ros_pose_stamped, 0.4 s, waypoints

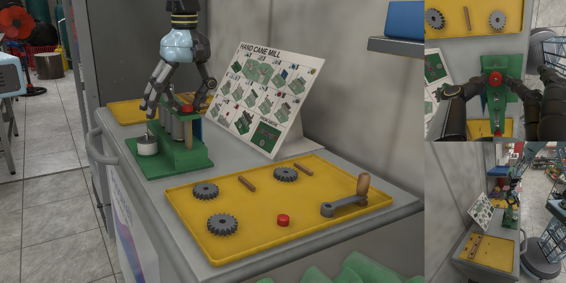R 469 -308 1039, 0 1 -100, -90 44 0, 24, tips 0 -24 176, 30 95 176, 0 22 178, -30 100 175. Base. Camera -67 -924 1286, 65 65 -39, 70 -71 0
pose: {position: {x: 0.4687, y: -0.3084, z: 1.0395}, orientation: {x: -0.531, y: 0.847, z: 0.003, w: 0.001}}
gripper: {position: 0.0236}
thumb: {thumb_x: 0.0000, thumb_y: -0.0245, thumb_z: 0.1758}
index: {index_x: 0.0303, index_y: 0.0947, index_z: 0.1760}
middle: {middle_x: 0.0000, middle_y: 0.0225, middle_z: 0.1780}
ring: {ring_x: -0.0303, ring_y: 0.1000, ring_z: 0.1746}
base: {forward: 0.0000, left: 0.0000, turn_left: 0.000}

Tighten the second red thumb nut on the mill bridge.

pose: {position: {x: 0.4677, y: -0.3103, z: 1.0404}, orientation: {x: -0.535, y: 0.845, z: 0.003, w: 0.001}}
gripper: {position: 0.0266}
thumb: {thumb_x: 0.0000, thumb_y: -0.0261, thumb_z: 0.1751}
middle: {middle_x: 0.0000, middle_y: 0.0240, middle_z: 0.1777}
ring: {ring_x: -0.0303, ring_y: 0.0999, ring_z: 0.1747}
